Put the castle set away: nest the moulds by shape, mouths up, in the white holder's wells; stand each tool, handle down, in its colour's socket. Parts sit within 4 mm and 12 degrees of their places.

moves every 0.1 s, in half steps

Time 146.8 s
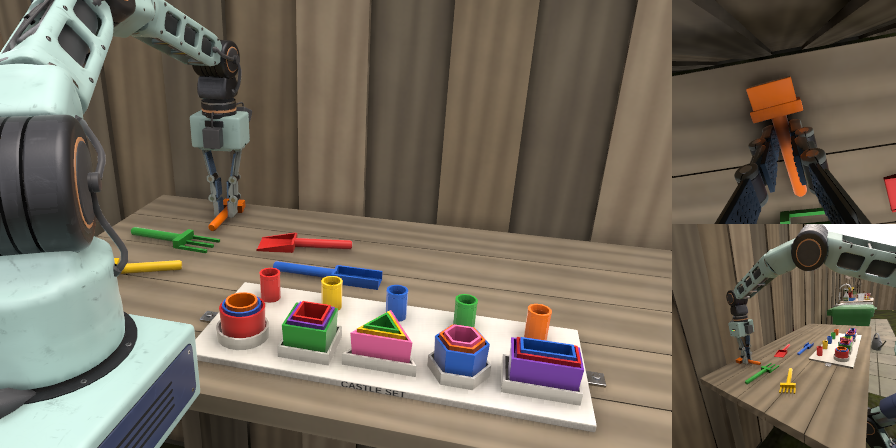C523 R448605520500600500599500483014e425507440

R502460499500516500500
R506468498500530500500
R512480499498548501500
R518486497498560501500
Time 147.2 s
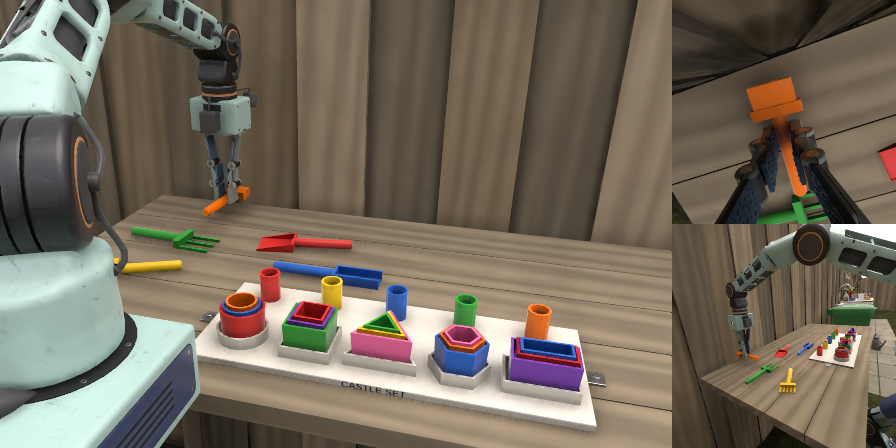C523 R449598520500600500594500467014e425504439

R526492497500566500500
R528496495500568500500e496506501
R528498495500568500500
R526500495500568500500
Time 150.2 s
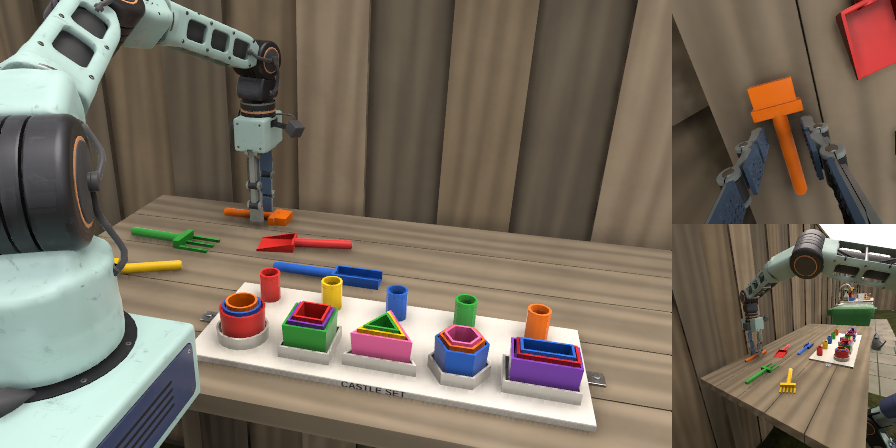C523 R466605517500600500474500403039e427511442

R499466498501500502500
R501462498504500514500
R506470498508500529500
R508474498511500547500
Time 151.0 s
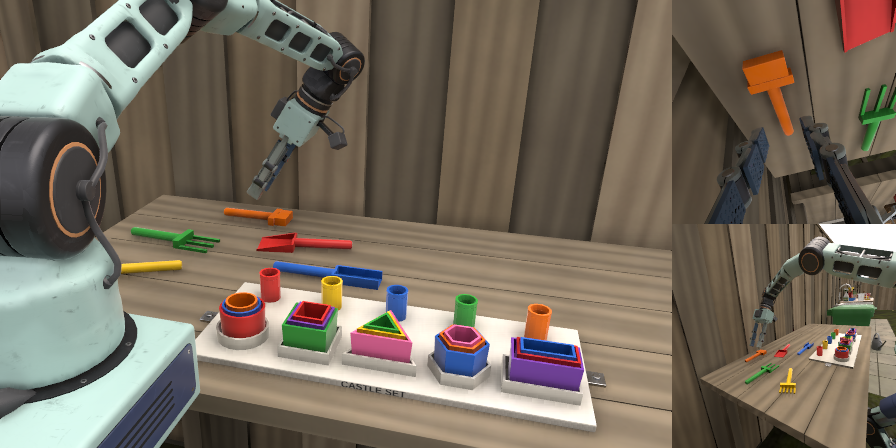C523 R467592517445583514474500403039e454506439

R500492500510500537500
R498508501507500527500
R500520500505500517500
R502516499503500510500
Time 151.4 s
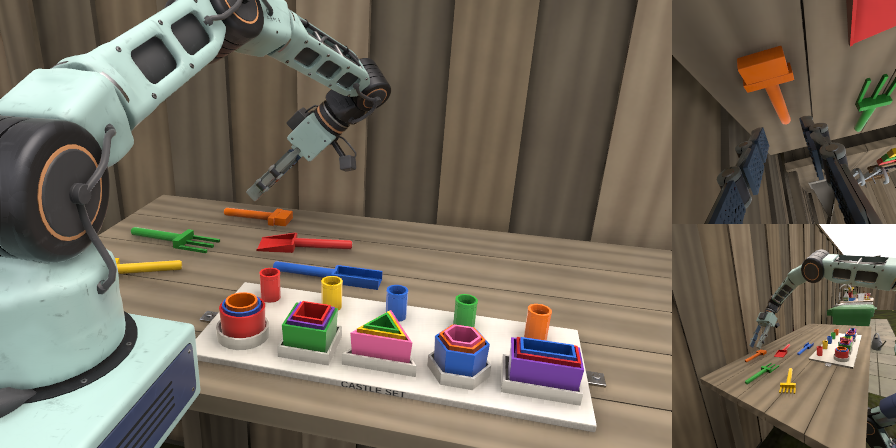C523 R467594517433572518474500403039e464512439

R500506500
hold
hold
R499516502499500498500
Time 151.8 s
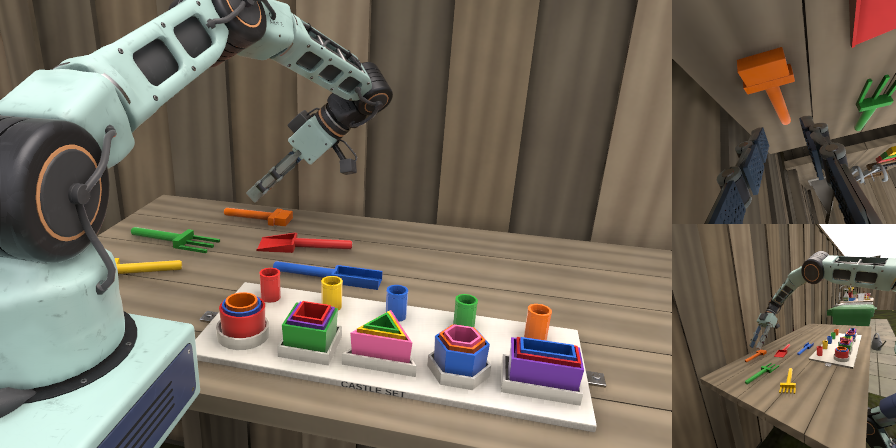C523 R467594517431570518474500403039e465513439

R497534503
R497542503
R500536500
R502528499
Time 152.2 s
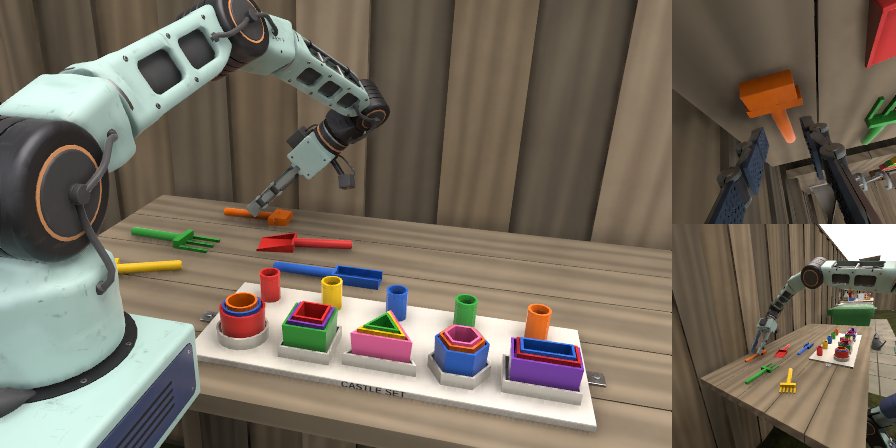C523 R467603517432571518474500403039e466517440

R502520499
R500510500
hold
hold
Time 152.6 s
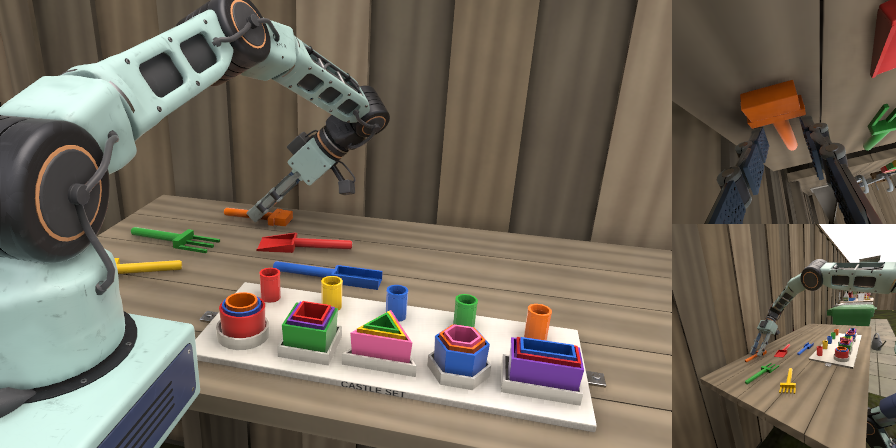C523 R467604517432571518474500403039e466519440

R500500500500500500460
hold
hold
hold
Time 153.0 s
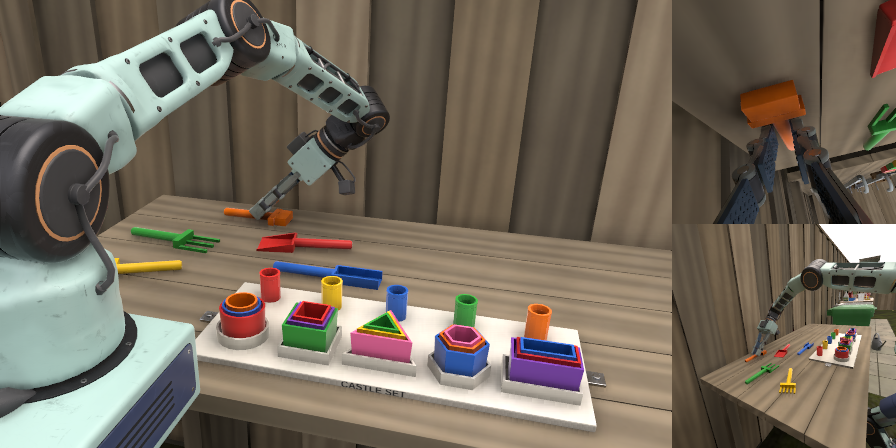C523 R467605517432571518474500403018e466519440

hold
hold
hold
hold
R500478500
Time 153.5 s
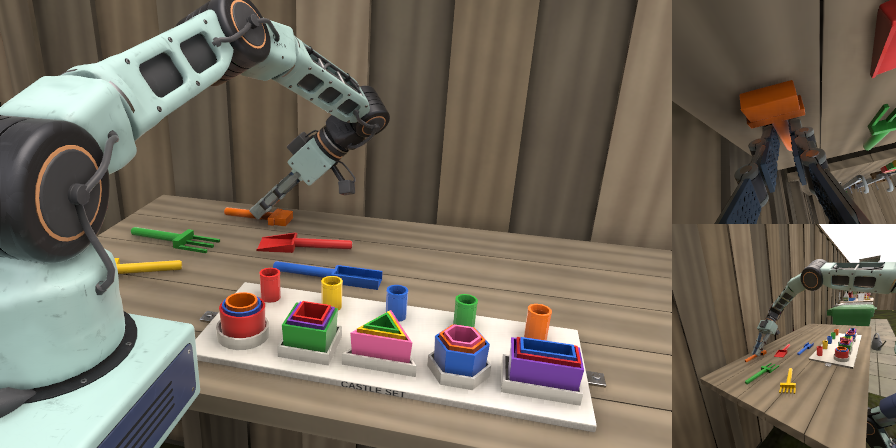C523 R467604517432571518474500403014e466519440

R503458497501500498500
R516450483505498495500e485454492
R532458464512492491500
R553464442525484479500
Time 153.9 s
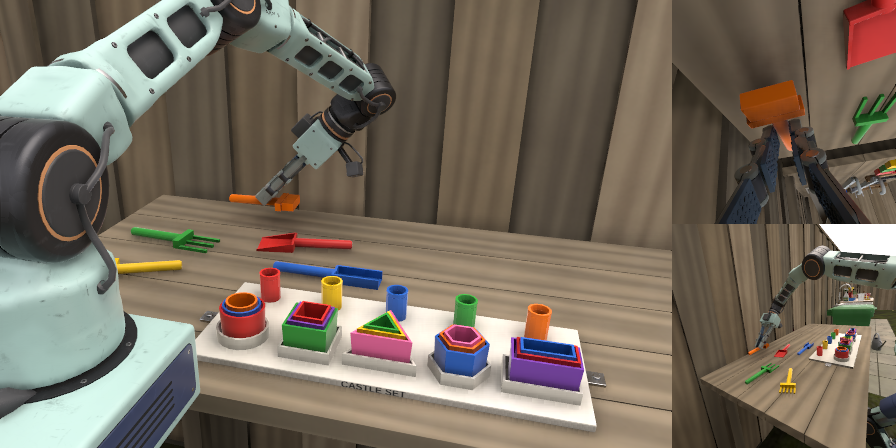C523 R472595512435573521478509403014e464509438

R566468424538476465500
R572472416544470457500
R574476415544464450500e473404447
R572478416541462447500e474414445
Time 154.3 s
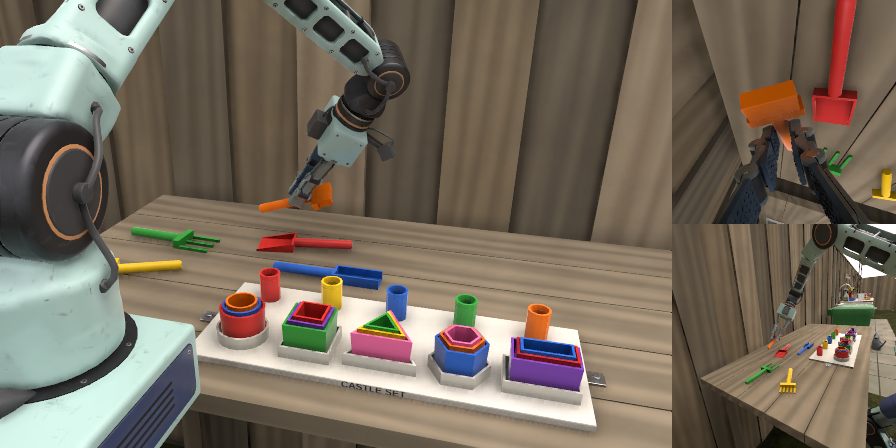C523 R488589494455582535509543410014e459487428

R570478416537464446500e481422439
R572478416535464445500e490428434
R571480418532462443500e496434433
R573480418531462440500e501440429
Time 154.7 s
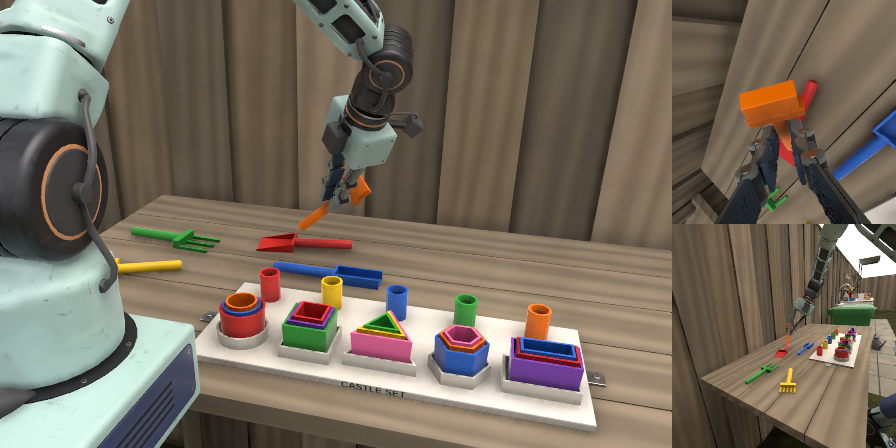C523 R501585478476585547546553428014e456470414

R570480416529462438500
R569482419522464438500
R568482421520466436500
R569484421516466438500
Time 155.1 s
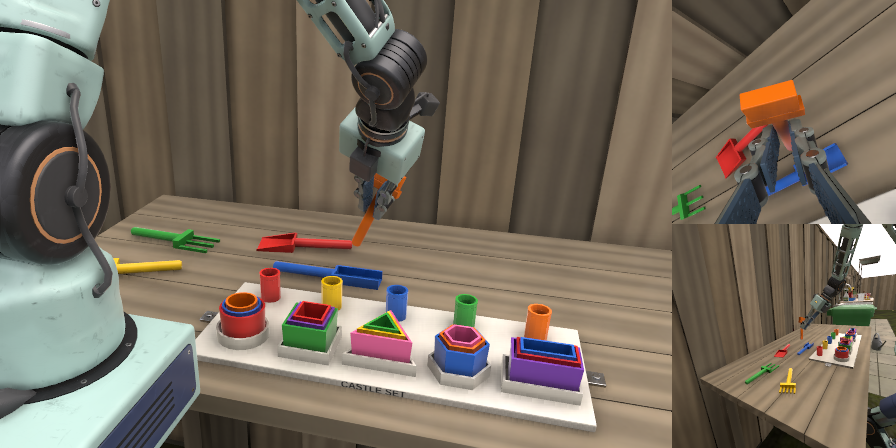C523 R518580458503579562586530458014e458461398

R569482419514468438500e515484463
R576480415510476447500
R585478410506484461500
R589478409501490481500
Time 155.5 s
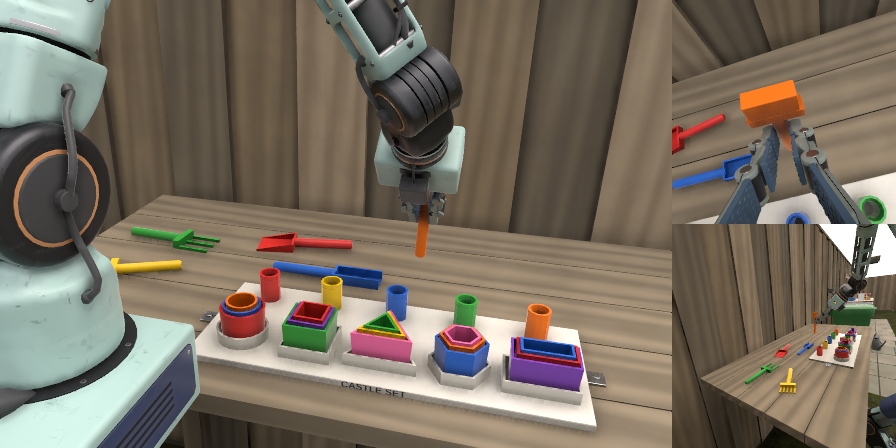C523 R535575439518571568596501473014e464459392

R591478407500496494500
R591478407
R591478409
R586480414
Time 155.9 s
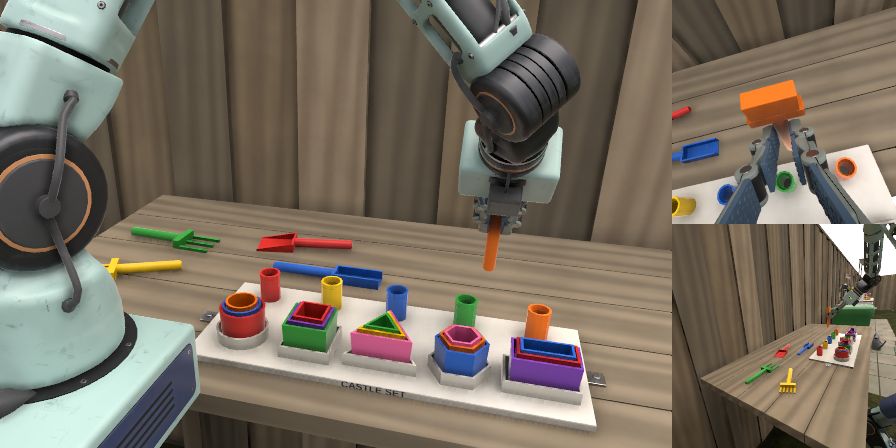C523 R553571421518571568597500474014e476463389

R578486421
R558500440e549530497
R537514463e538526502
R517514485
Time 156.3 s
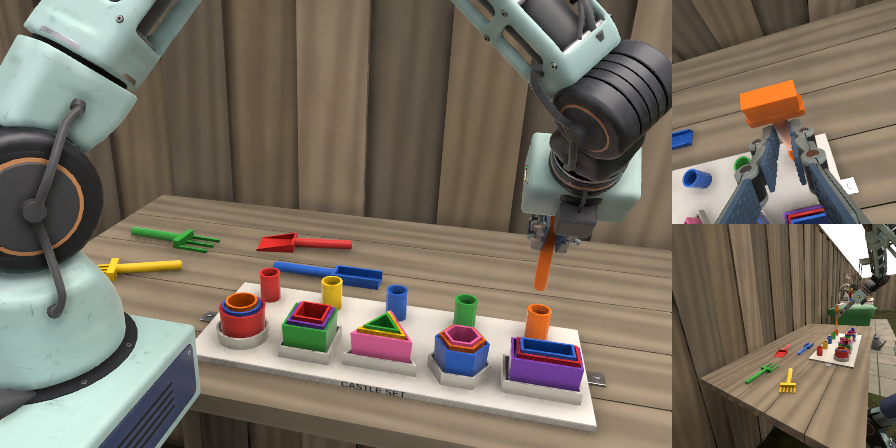C523 R566571407518571568597501474014e488469388

R505504496
hold
hold
R499520498499500498500
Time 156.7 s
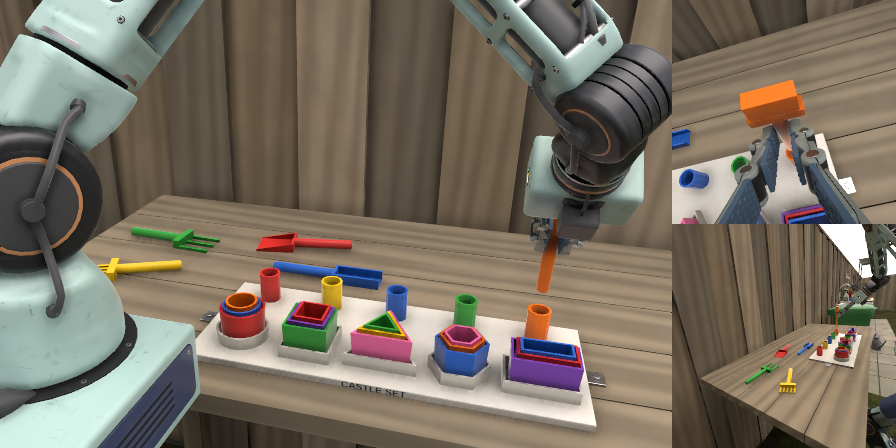C523 R566572407518571568597500474014e488469388

R499538498499500496500
R499546498
R499544498
R500546500
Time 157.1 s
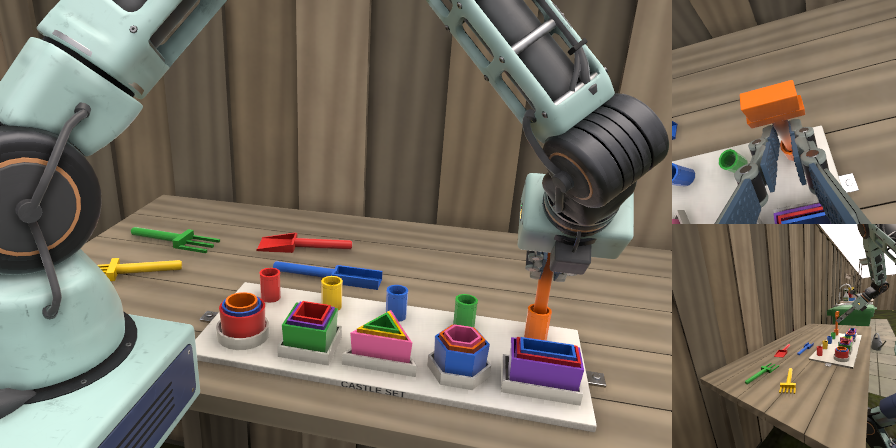C523 R566582407519571568597499474014e493473389

R500542500
R500532500
R499522498
R500512500
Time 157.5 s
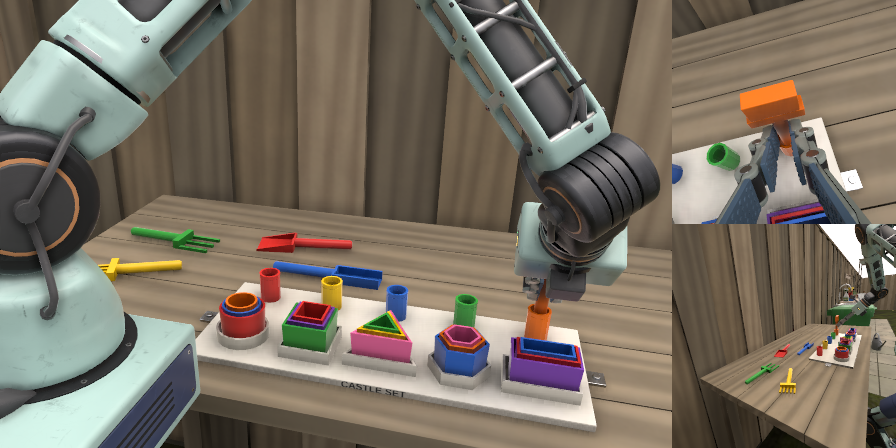C523 R566588407519571568597499474014e497477390

R500504500500500500517
hold
hold
hold
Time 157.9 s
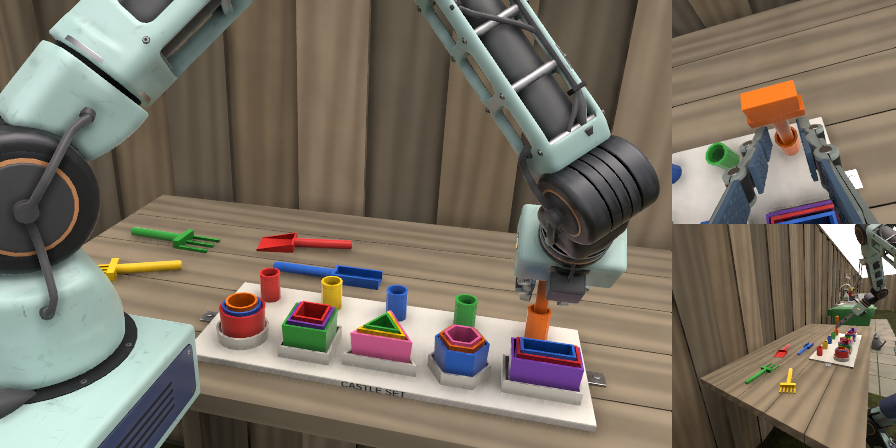C523 R566588407519571568597499474031e497478390

hold
hold
hold
R496484486
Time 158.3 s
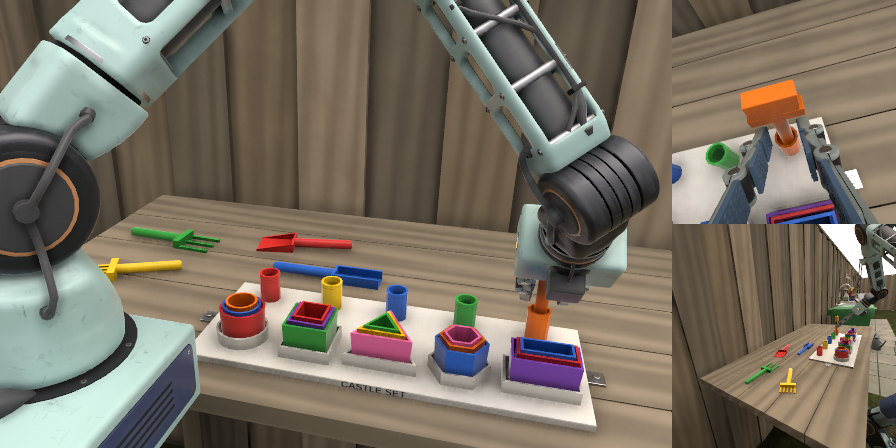C523 R566588407519571568597499474032e497478390

R490466472e485480492
R489444468499500502500
R490430478498502509508
R481420499498508521500
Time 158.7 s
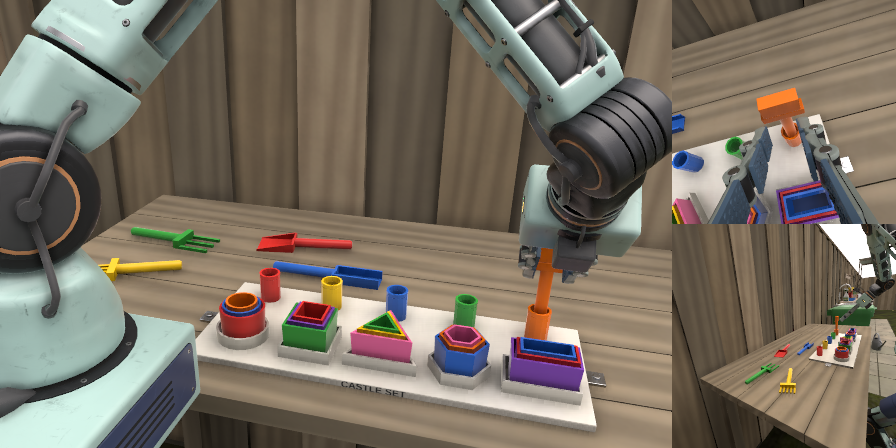C523 R563575401517572567596503472034e491471387

R465424524496514536500
R446442546491520550500e443474520
R433466558487524559500e453488534
R423488569484528564500e466500541
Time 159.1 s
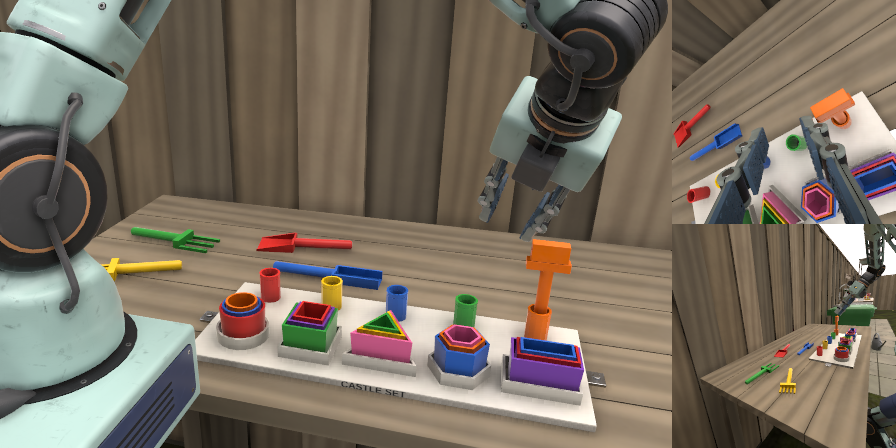C523 R551564411499580560583535456040e479465390

R420500570481530565500e477508544
R419510568478532564500e484518548
R420516570476532565500
R420518570471532562500
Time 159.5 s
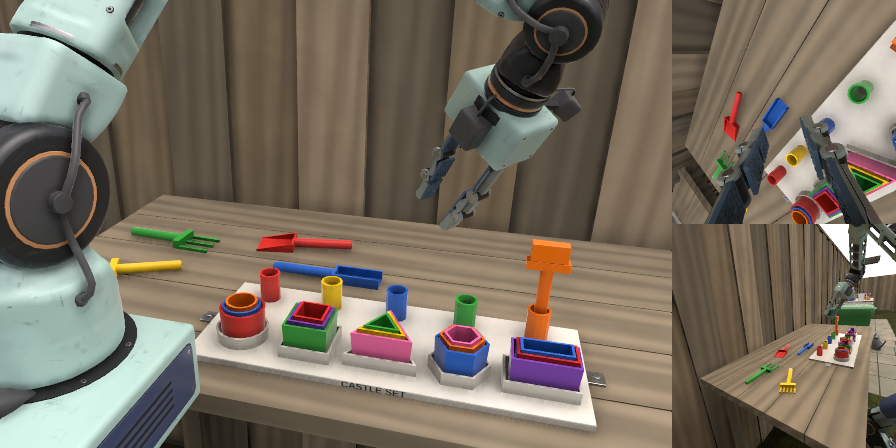C523 R534567426473583549547556431040e475468400

R421518567469532560500
R420520570466532559500e497542557
R421522567464530558500e499548558
R419526568459528555500e501552556
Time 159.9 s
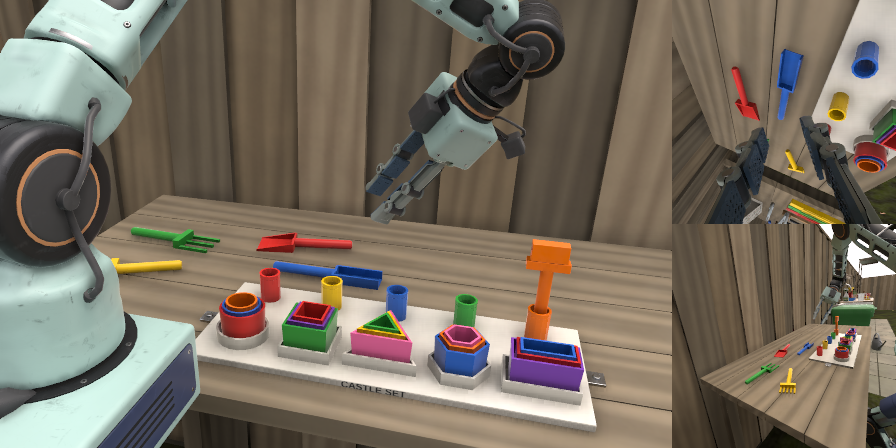C523 R518570439451578538511548413040e474476412

R422534565457528553500e505558555
R428548561456526550500e512566551
R436560555457524547500e527564536
R451572542466520536500e534562526
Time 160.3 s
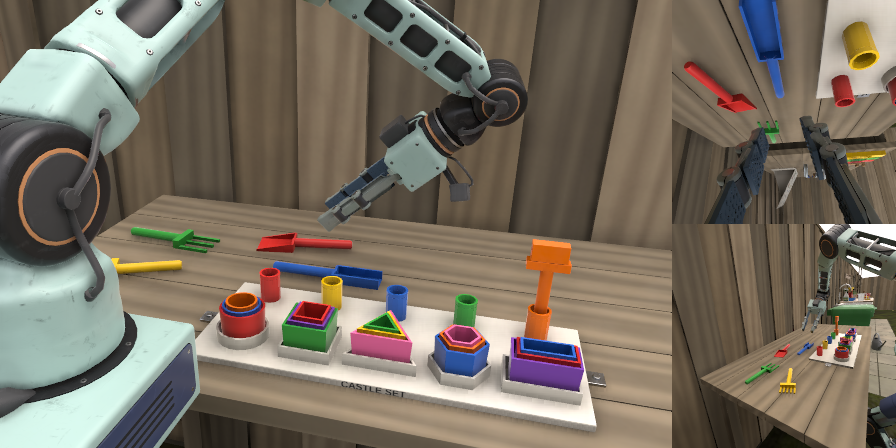C523 R501582454427565523478511403040e477490423

R467578530476514525500e537556515
R481568515487508512500e529542507
R493548506495504504500e516526504
R499524502
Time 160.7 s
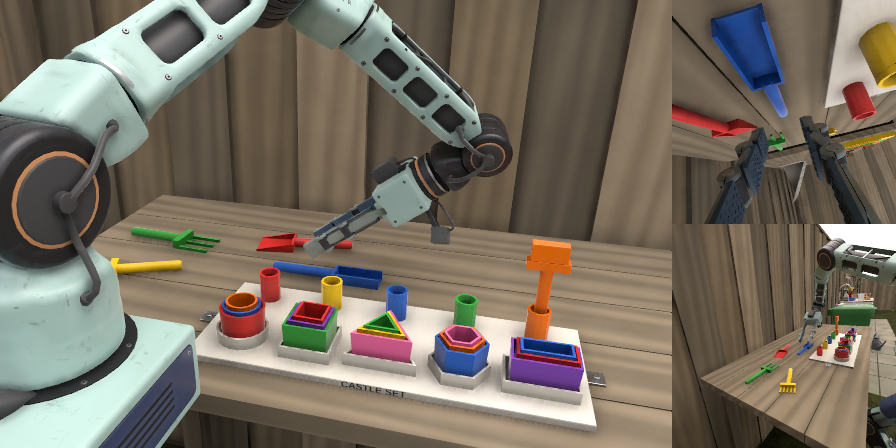C523 R497595457423560521473500404040e483500425

hold
hold
hold
R498514501
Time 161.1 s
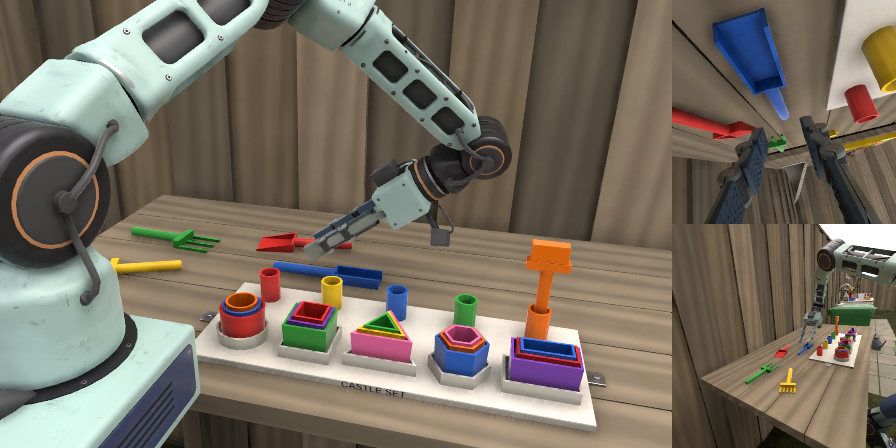C523 R497596457423560522473500404040e483500425

R497528503
R497534503500498500500
R501532502
R500526500
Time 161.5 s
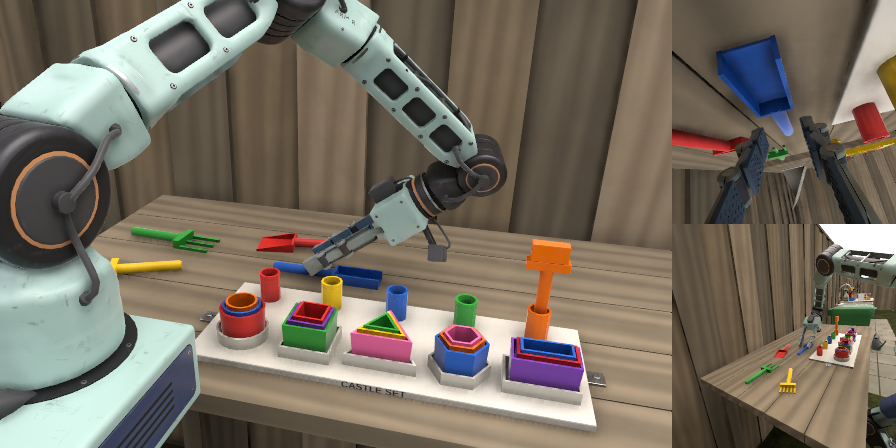C523 R497602457423560521474500403040e484504427

R500518500
hold
R500502500
R500500500500500500460
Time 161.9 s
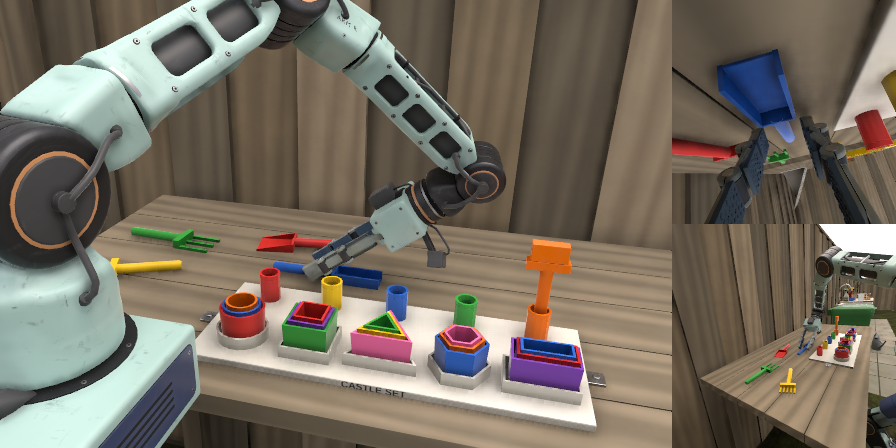C523 R497605457423560521474500404040e485506427

hold
hold
hold
hold
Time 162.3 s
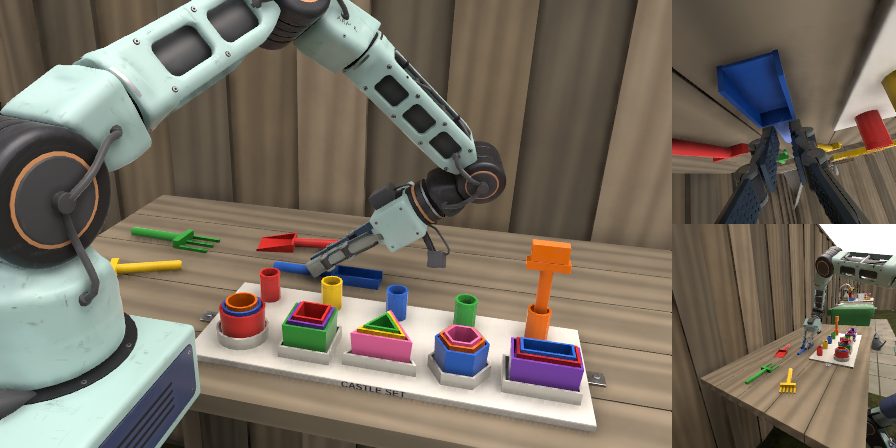C523 R497605457423560521474500403015e485506427

hold
hold
hold
R500478500
R500454500503500497500
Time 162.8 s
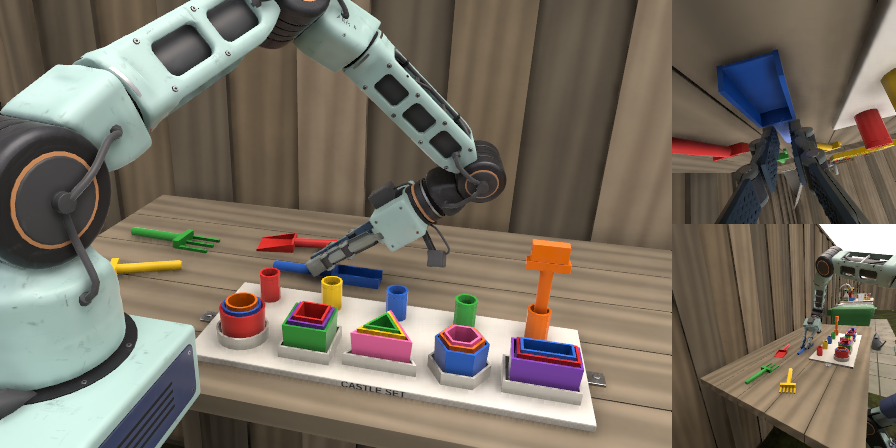C523 R497603457423560521474500404014e484505426

R502438493515494486500
R506434486527484472500e456416477
R514438475539478460500e450408468
R519448470543472453500
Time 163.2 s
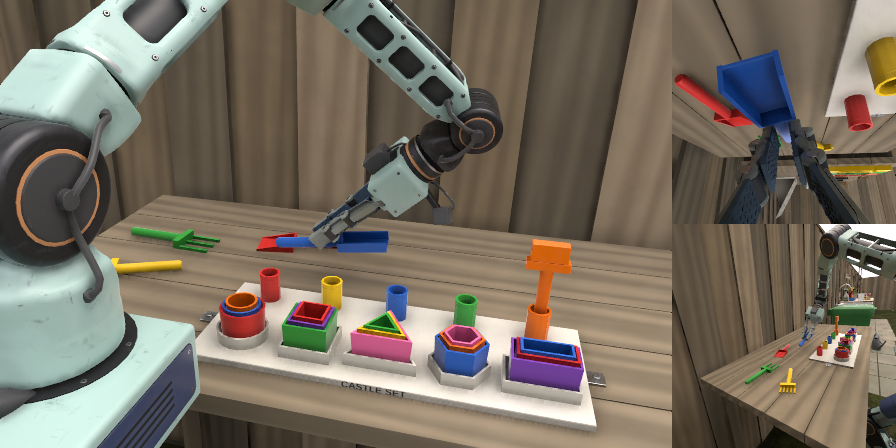C523 R498589455434570527485523404014e476488421

R523458463542468449500
R526464460540466448500
R530470457537466446500
R529474455535464445500
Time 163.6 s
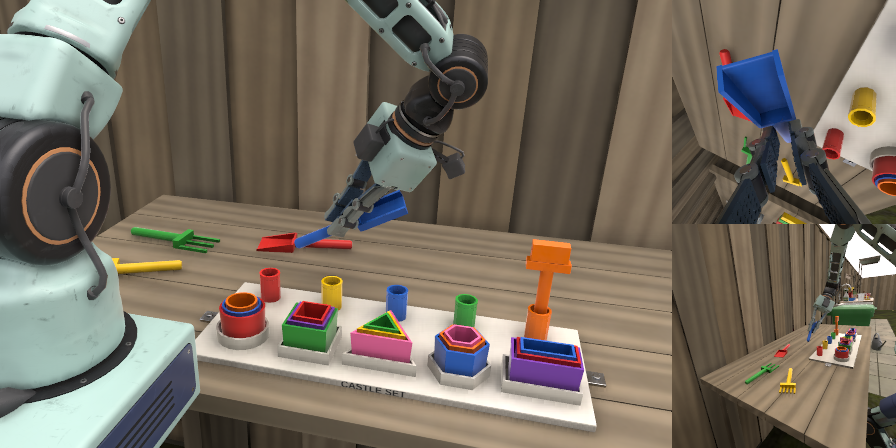C523 R504581446456582537523550417014e467469408

R529474453532464442500
R529476455527464441500
R529478455523462442500
R529478455521462440500
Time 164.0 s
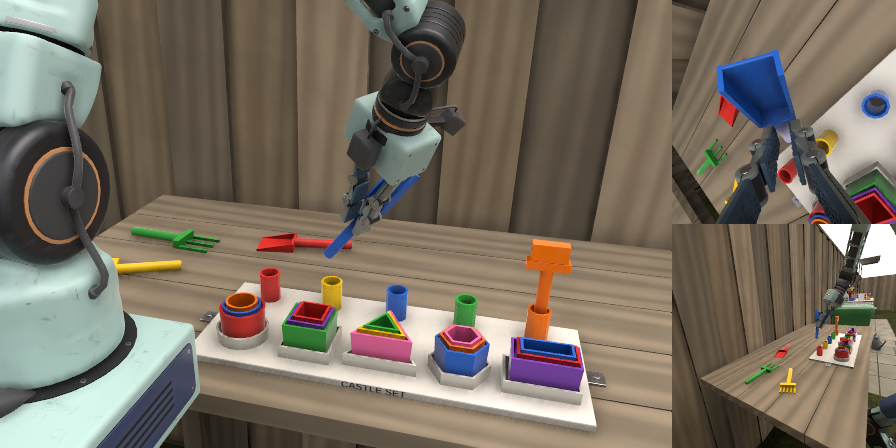C523 R510576437479586546560549437014e459457390

R529478453518462437500
R529480453514464436500
R531484454511466441500
R530488457507472450500
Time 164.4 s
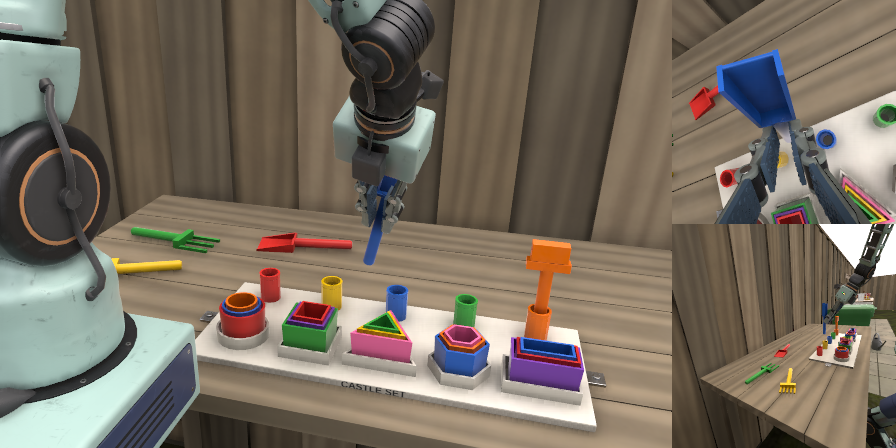C523 R517571426507582556593515466014e453450372

R527498463503482466500
R523508471500492484500
R515510486498496494500
hold
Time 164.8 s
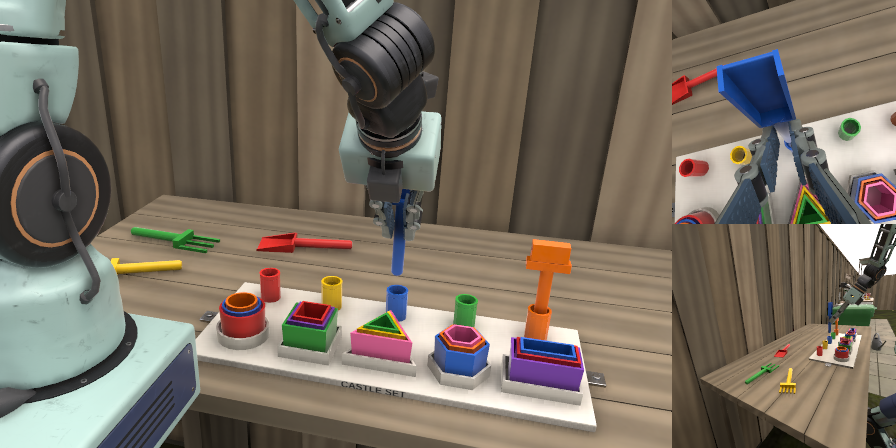C523 R522572419515580558597500474014e453450370

hold
hold
hold
R499518498500502500500
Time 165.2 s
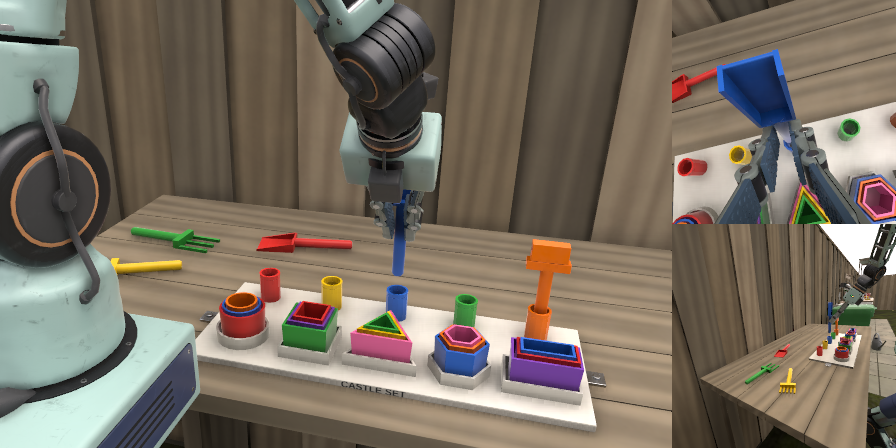C523 R522572419516580558597500474014e453450370

R501536498
R502544499e530518550
R502542499e531520552
R500542500
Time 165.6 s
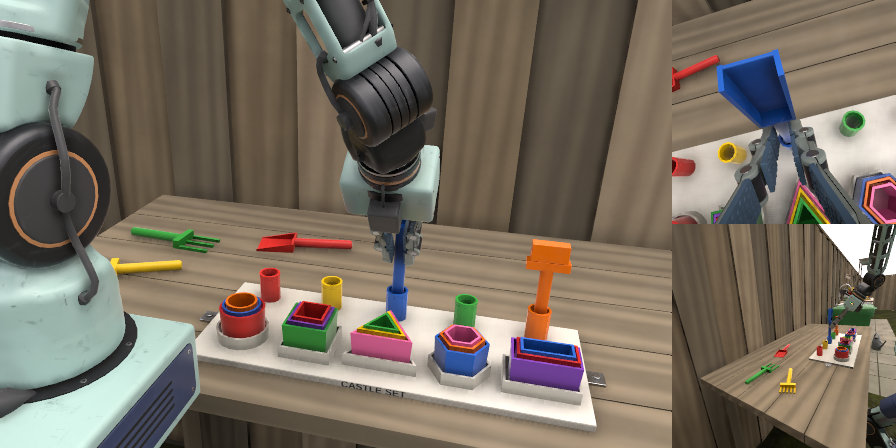C523 R522582419516580558596500474014e459453379

R500540500
R500532500
R500522500
R500512500
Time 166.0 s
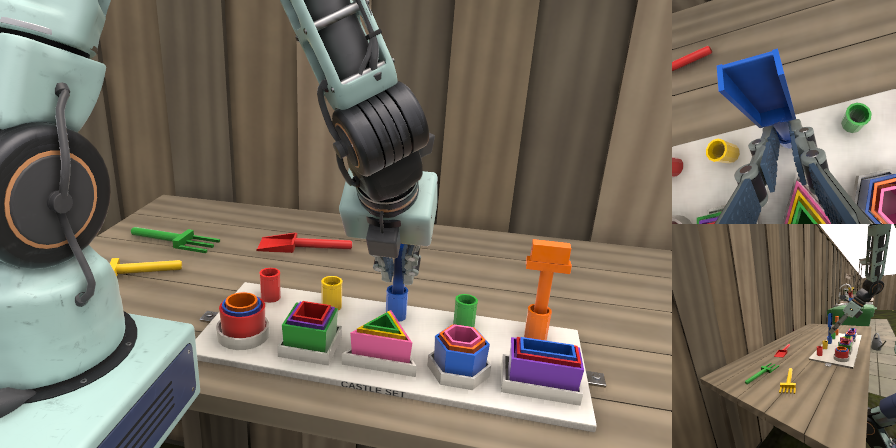C523 R522588419516580558596500474014e465457386

R500504500502500499517
hold
hold
hold
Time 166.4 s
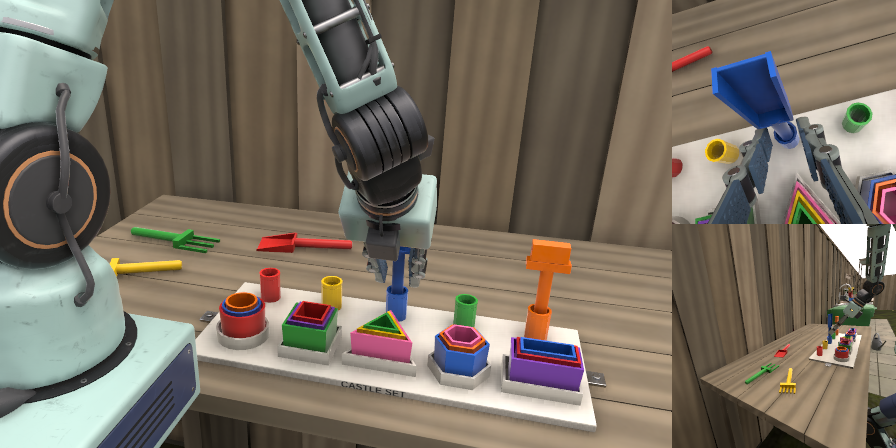C523 R522588419516579559596500474031e466457387

hold
hold
hold
hold
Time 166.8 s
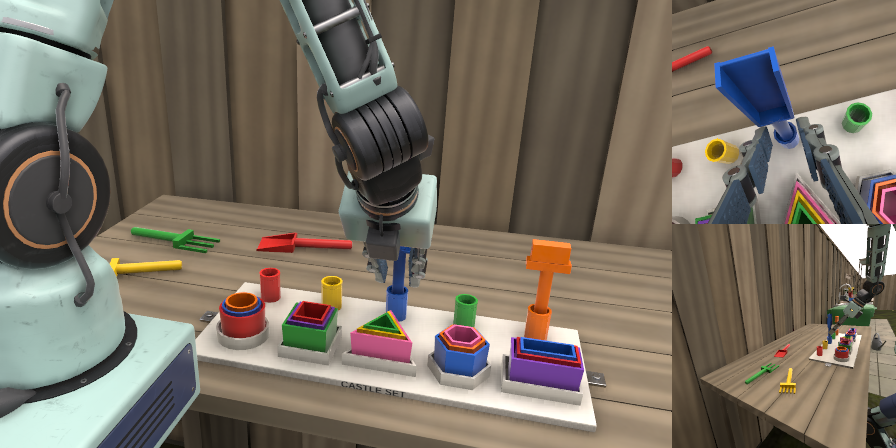C523 R522588419516580559596500474032e466457387

hold
hold
hold
hold
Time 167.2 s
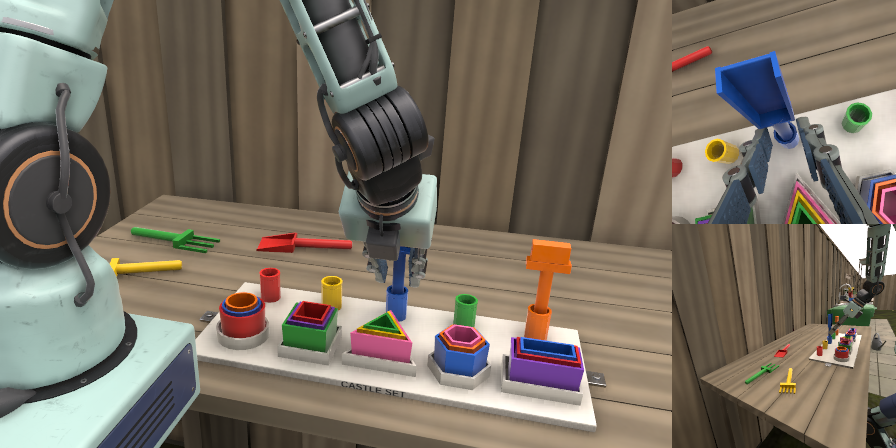C523 R522588419516580559596500474032e466457387

hold
R499496496
R496482486
R493464475
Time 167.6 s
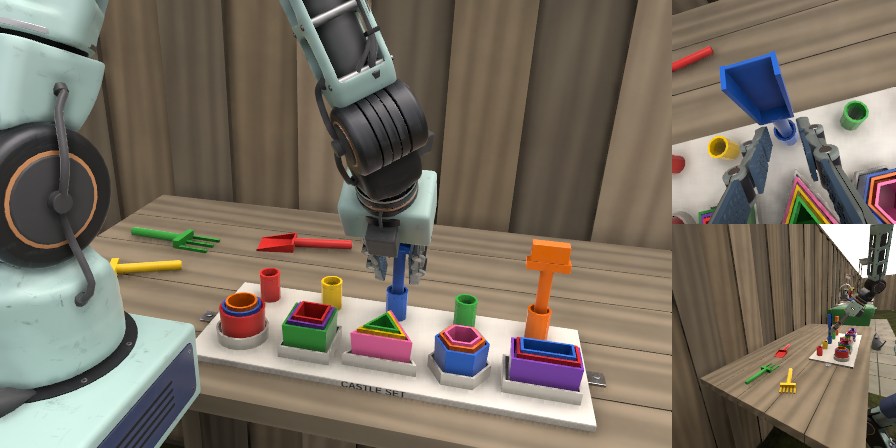C523 R521586417516580558596500474031e464456385

R490442472
R491424474500500500508
R492406488499500502500
R496394507
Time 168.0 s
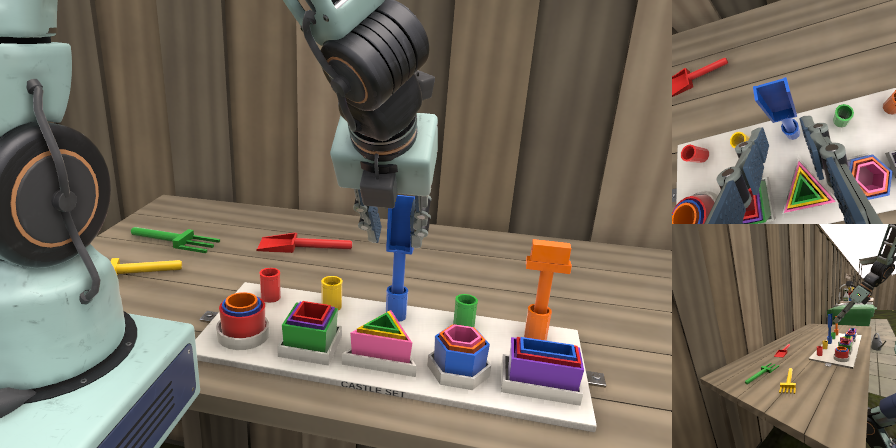C523 R520568413516580558596500473039e451449364

R497398528
R497412542
R494436562498498499500
R488462578496494493500
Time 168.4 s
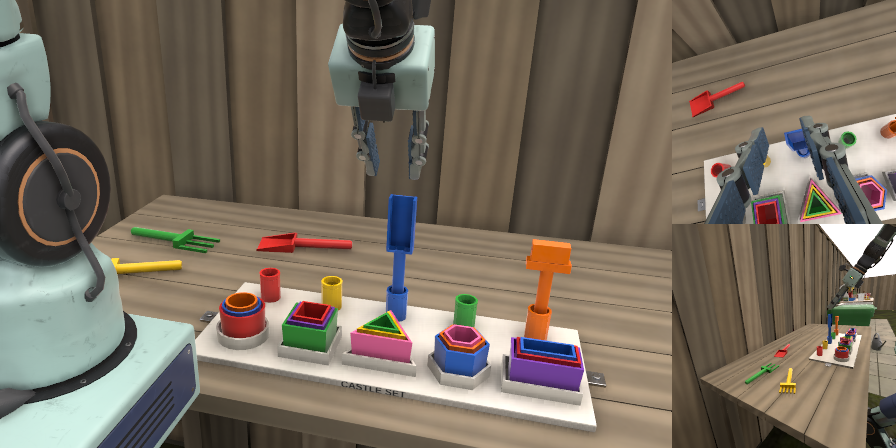C523 R519550424517580557597498474040e441448348

R482492586486484479500
R480514584476472465500
R479526581470464458500
R480534570466462458500
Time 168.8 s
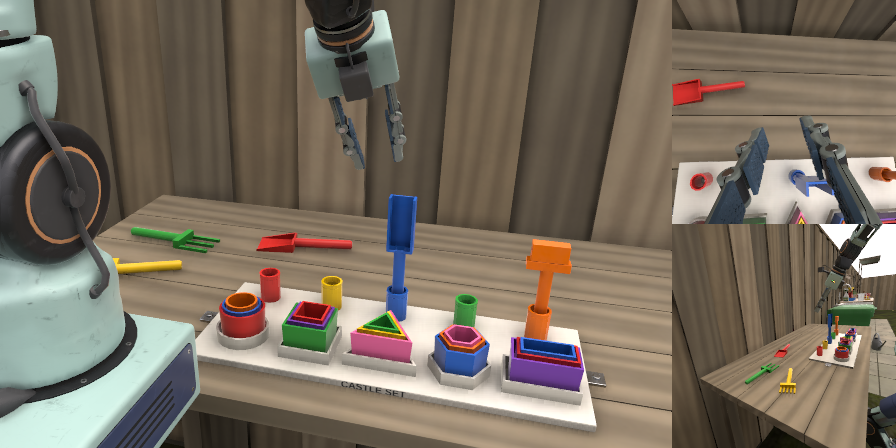C523 R515554442526585546596471498040e443448356

R478536564464462458500
R479538560464462460500
R479540560463460463500
R475544561458460462500
